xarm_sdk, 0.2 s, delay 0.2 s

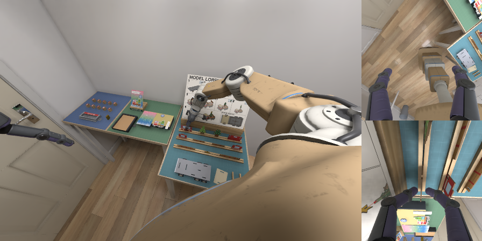R 485 -396 922, 20 17 -97, -65 76 0, 15, tips 0 -16 146, 0 16 146. L 376 161 1306, 0 0 -100, 0 -100 0, 126, tips 0 75 146, 0 -74 147. Base. Head -36 48. Camera 80 -48 1567, 54 -39 -75, -59 -81 0
right.set_servo_cartesian([484.7, -396.0, 921.6, 179.8, 15.1, -139.9])
right.set_gripper_position(103)
right.move_thumb(0.0, -16.3, 145.9)
right.move_index(0.0, 15.6, 146.4)
left.set_servo_cartesian([376.4, 161.2, 1306.1, -179.9, 0.1, 0.0])
left.set_gripper_position(850)
left.move_thumb(0.0, 74.6, 146.0)
left.move_index(0.0, -74.0, 146.6)
base.move(0.0, 0.0, 0.0)
head.move(-35.9, 48.0)

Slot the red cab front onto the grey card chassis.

right.set_servo_cartesian([485.0, -396.1, 896.0, 179.9, 15.2, -139.9])
right.move_thumb(0.0, -16.4, 146.4)
right.move_index(0.0, 15.7, 147.1)
left.set_servo_cartesian([376.4, 161.3, 1306.1, -180.0, 0.0, 0.0])
base.move(0.2, 0.1, 0.0)
